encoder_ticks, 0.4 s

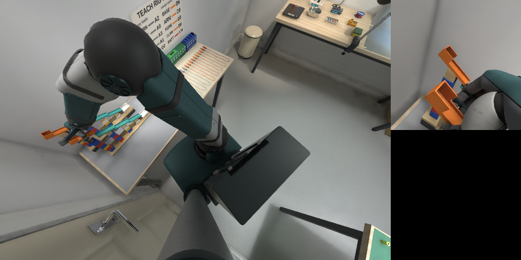R joints -45 22 115 1 31, 446 423 1016, -11 33 -94, 94 34 1, 21, tips 16 30 124, 21 66 125, 5 65 125. Torso joints 657. Base. Camera -16 138 1583, 28 -23 -93, -62 -78 0
1541,2302,3355,2058,2403,21,16,30,124,21,66,125,5,65,125,657,0,0,2048

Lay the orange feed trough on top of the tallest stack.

1539,2321,3360,2033,2393,6,18,48,118,21,54,122,5,59,123,657,0,0,2048
